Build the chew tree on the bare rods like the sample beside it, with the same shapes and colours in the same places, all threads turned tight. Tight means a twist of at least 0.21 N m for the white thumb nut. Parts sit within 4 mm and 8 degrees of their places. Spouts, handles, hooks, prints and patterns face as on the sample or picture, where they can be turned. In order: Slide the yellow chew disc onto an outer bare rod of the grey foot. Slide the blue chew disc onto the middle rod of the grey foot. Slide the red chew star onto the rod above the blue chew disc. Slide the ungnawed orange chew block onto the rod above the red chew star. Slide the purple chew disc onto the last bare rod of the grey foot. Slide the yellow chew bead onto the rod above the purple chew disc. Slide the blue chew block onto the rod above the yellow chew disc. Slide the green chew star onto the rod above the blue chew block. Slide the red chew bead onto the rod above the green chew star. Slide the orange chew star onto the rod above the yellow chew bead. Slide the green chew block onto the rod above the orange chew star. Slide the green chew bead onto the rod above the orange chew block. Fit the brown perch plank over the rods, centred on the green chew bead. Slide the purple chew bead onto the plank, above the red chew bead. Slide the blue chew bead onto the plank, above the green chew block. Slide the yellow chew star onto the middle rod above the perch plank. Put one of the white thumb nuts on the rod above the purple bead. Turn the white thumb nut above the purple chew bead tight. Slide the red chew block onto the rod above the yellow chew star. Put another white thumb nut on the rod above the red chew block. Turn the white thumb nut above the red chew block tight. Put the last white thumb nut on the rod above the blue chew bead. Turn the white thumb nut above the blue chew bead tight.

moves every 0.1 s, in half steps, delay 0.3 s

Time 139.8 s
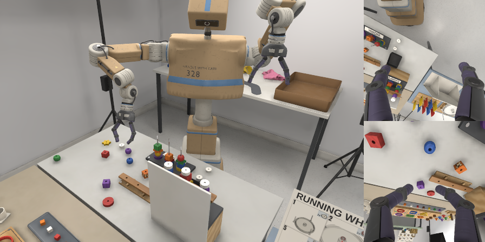C530 R431668502488590458596500473042t500471646i500529647e400580558 L589586489499600497600500490126t500575646i500426647e616521541

hold
hold
R504502502e498518502 L504504502e499510490
R502516502e495556510 L502516504e502530482
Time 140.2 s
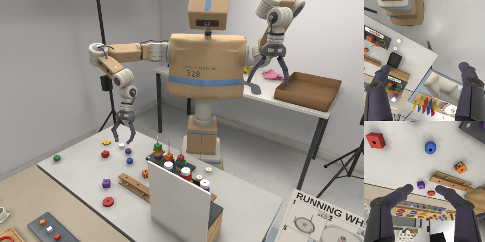C530 R431669503488590458596500472042t500471646i500529647e399580559 L587585490500600497600500490126t500575646i500426647e615520542

R502532502e492588515 L502534502e500546482
R500542502e495598513 L502546502e499550490
R500544502e499596512 L502546502e497548494
R502536502e501584508 L502536504e494542497
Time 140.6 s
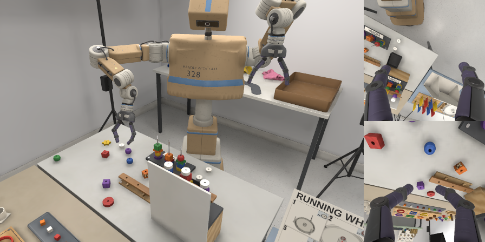C530 R431670503488590458596500472042t500471646i500529647e399584560 L588587489500600497600500490126t500575646i500426647e616523540

R502518502e503564506 L504520504e494526499
R502502500e504536502
hold
L502500502
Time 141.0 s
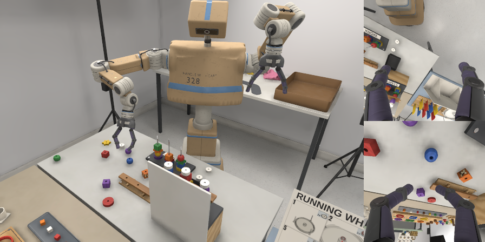C530 R431680503488590458596500472042t500471646i500529647e398606563 L588597489500600497600500490126t500575646i500426647e616533539

hold
Rt500498500i500502500
R494484503t500497500
R479462504500502500500i500502500e491470511
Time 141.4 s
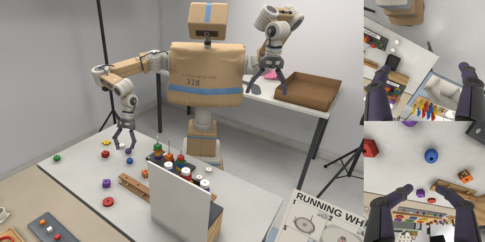C530 R431680503488590458596500472042t500471646i500529647e398608564 L588597489500600497600500490126t500575646i500426647e616533539

R451454505500504500500e480452532
R423460508500504500500
R404472512500506500500
R398482511500508500500
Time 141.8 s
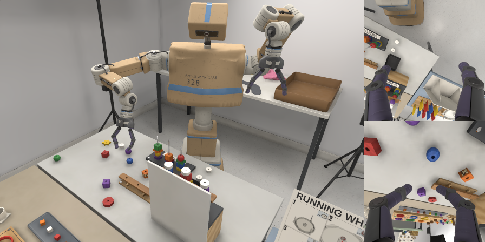C530 R428676503488590458596500472046t500468646i500531647e396602567 L587597489500600497600500490126t500575646i500426647e616533539

R396492511500512500500
R396498509500514502500
R394502511500516502500
R396508511500518502500
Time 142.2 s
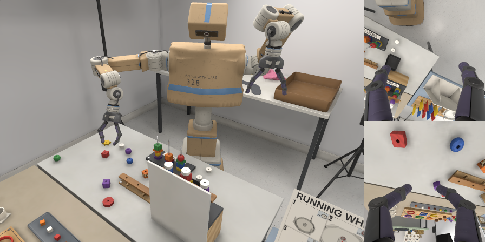C530 R408671505486590459594499467047t500468646i500531647e393598581 L587597490500600497600500490126t500575646i500426647e616533539

R396514511498518502500
R398520511498518502500
R398522511500518502500
R400524509500516502500
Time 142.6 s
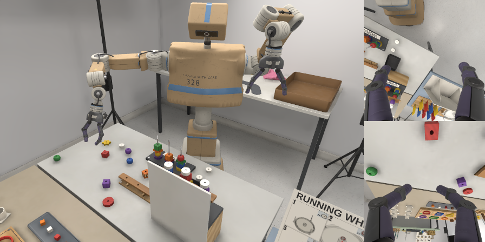C530 R389673506482590461591500458047t500468646i500531647e392598586 L588597489500600497600500490126t500575646i500426647e616533539

R403526508500514502500
R404530510500512502500
R407536508500510502500
R409544508500508502500
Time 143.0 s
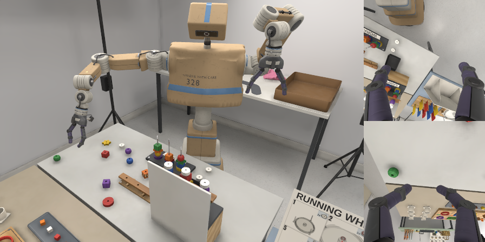C530 R364679509477590463584500446047t500468646i500531647e392599585 L587597489500600497600500490126t500575646i500426647e616533539

R431546507
R459546506
R482534502500502502500
hold
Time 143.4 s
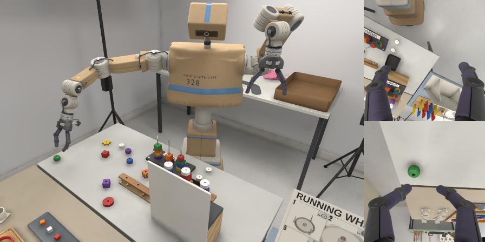C530 R345687510474590465581500441047t500468646i500531647e394605575 L587597489500600497600500490126t500575646i500426647e616533539

hold
hold
hold
R504498502
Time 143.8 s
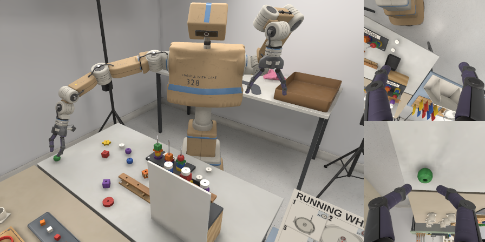C530 R340693511474590465580500440047t500468646i500531647e396608571 L588597489500600497600500490126t500575646i500426647e616533539

R504500502
R504510502
R504522502
R504528500
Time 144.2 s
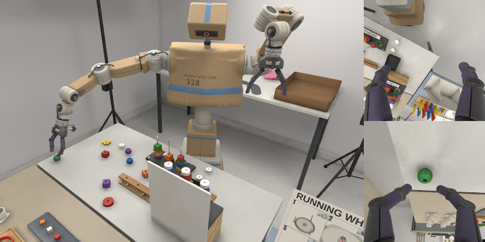C530 R340693511473590465580501440047t500468646i500531647e396608571 L587597489500600497600500490126t500575646i500426647e616533539

R504526502
R504522502498500500500
R504516504
R504506502
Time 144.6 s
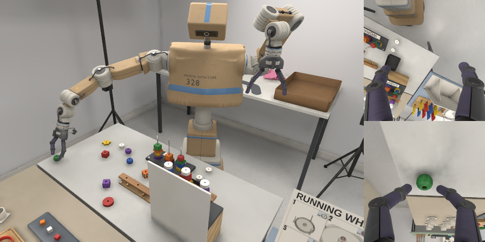C530 R340699510474590465580500440047t500468646i500531647e397612568 L587597489500600497600500490126t500575646i500426647e616533539

hold
R504496502
hold
Rt500506500i500493500
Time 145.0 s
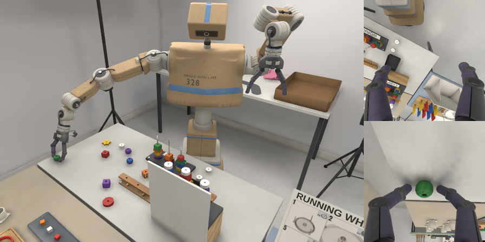C530 R340702510474590464580500440047t500468646i500531647e398614567 L588597489500600497600500490126t500575646i500426647e616533539

Rt500501500i500498499
Rt500504499i500493498
Rt500504500i500495500
Ri500497501
Rt500503501i500497501
Rt500504500i500496500
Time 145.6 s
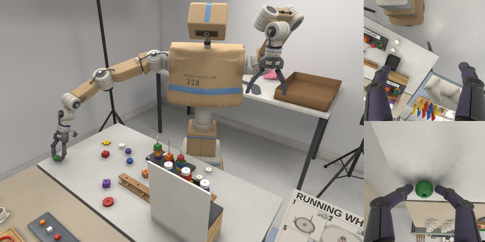C530 R340702510474590464580500440038t500471645i500526645e398614567 L587597489500600497600500490126t500575646i500426647e616533539

Rt500504500
Rt500502499i500496499
Rt500505498i500490497
Rt500509497i500485495
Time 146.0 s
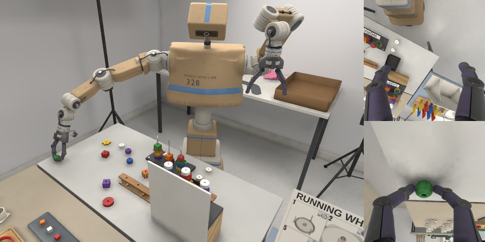C530 R340702510474590464580500440031t500476646i500523647e398614567 L588597489500600497600500490126t500575646i500426647e616533539

hold
R504488502t500510497i500486495
R506464503
R510434503
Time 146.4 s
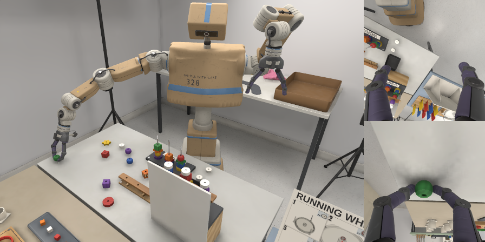C530 R340702510474590464580500440029t500476645i500522646e398614567 L587597489500600497600500490126t500575646i500426647e616533539

R518406502
R532392501
R550396499
R570408500
